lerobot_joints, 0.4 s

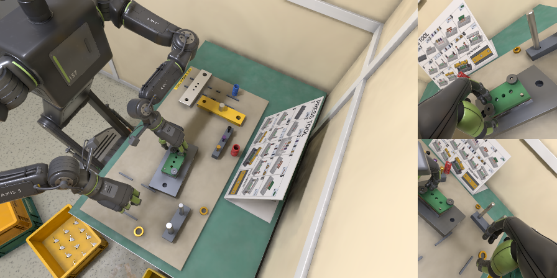R joints 107 77 -112 124 67 -54 41, 441 -287 165, -1 0 -100, 97 25 -1, 37, tips 15 20 125, 24 73 126, 6 72 125, -10 40 66, -21 39 60. L joints 78 9 -94 101 41 -94 103, 462 -44 88, 0 -1 -100, -98 -17 0, 37, tips 15 -21 124, 23 -72 125, 6 -72 125, -10 -40 66, -21 -39 59. Torso joints 468. Base. Camera 719 -380 972, -16 44 -88, 89 46 7
{"right_j1.pos": 107.1, "right_j2.pos": 76.7, "right_j3.pos": -112.0, "right_j4.pos": 124.4, "right_j5.pos": 66.8, "right_j6.pos": -53.6, "right_j7.pos": 41.1, "right_grip.pos": 39, "right_thumb_x.pos": 14.8, "right_thumb_y.pos": 20.5, "right_thumb_z.pos": 124.5, "right_index_x.pos": 23.6, "right_index_y.pos": 72.8, "right_index_z.pos": 125.6, "right_middle_x.pos": 6.0, "right_middle_y.pos": 72.4, "right_middle_z.pos": 125.1, "right_ring_x.pos": -10.0, "right_ring_y.pos": 40.3, "right_ring_z.pos": 66.2, "right_little_x.pos": -20.9, "right_little_y.pos": 38.9, "right_little_z.pos": 59.8, "left_j1.pos": 77.7, "left_j2.pos": 8.9, "left_j3.pos": -94.3, "left_j4.pos": 100.9, "left_j5.pos": 40.6, "left_j6.pos": -94.4, "left_j7.pos": 103.0, "left_grip.pos": 38, "left_thumb_x.pos": 14.9, "left_thumb_y.pos": -20.7, "left_thumb_z.pos": 124.4, "left_index_x.pos": 23.2, "left_index_y.pos": -72.4, "left_index_z.pos": 124.9, "left_middle_x.pos": 6.3, "left_middle_y.pos": -72.3, "left_middle_z.pos": 124.8, "left_ring_x.pos": -9.6, "left_ring_y.pos": -39.9, "left_ring_z.pos": 66.4, "left_little_x.pos": -21.0, "left_little_y.pos": -39.5, "left_little_z.pos": 59.4, "t1.pos": 468.3, "forward.pos": 0.0, "left.pos": 0.0, "turn_left.pos": 0.0}

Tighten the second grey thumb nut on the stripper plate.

{"right_j1.pos": 107.2, "right_j2.pos": 76.6, "right_j3.pos": -112.0, "right_j4.pos": 124.5, "right_j5.pos": 66.8, "right_j6.pos": -53.7, "right_j7.pos": 41.3, "right_grip.pos": 39, "right_thumb_x.pos": 14.9, "right_thumb_y.pos": 19.8, "right_thumb_z.pos": 124.6, "right_index_x.pos": 23.6, "right_index_y.pos": 73.6, "right_index_z.pos": 125.6, "right_middle_x.pos": 5.9, "right_middle_y.pos": 72.7, "right_middle_z.pos": 124.9, "right_ring_x.pos": -10.0, "right_ring_y.pos": 40.3, "right_ring_z.pos": 65.9, "right_little_x.pos": -20.7, "right_little_y.pos": 38.8, "right_little_z.pos": 59.8, "left_j1.pos": 76.4, "left_j2.pos": 5.7, "left_j3.pos": -93.0, "left_j4.pos": 97.5, "left_j5.pos": 41.3, "left_j6.pos": -101.2, "left_j7.pos": 109.6, "left_grip.pos": 38, "left_thumb_x.pos": 14.8, "left_thumb_y.pos": -20.4, "left_thumb_z.pos": 124.4, "left_index_x.pos": 23.2, "left_index_y.pos": -72.4, "left_index_z.pos": 124.9, "left_middle_x.pos": 6.3, "left_middle_y.pos": -72.4, "left_middle_z.pos": 124.8, "left_ring_x.pos": -9.7, "left_ring_y.pos": -40.5, "left_ring_z.pos": 65.6, "left_little_x.pos": -21.3, "left_little_y.pos": -39.6, "left_little_z.pos": 59.2, "t1.pos": 468.4, "forward.pos": 0.0, "left.pos": 0.0, "turn_left.pos": 0.0}
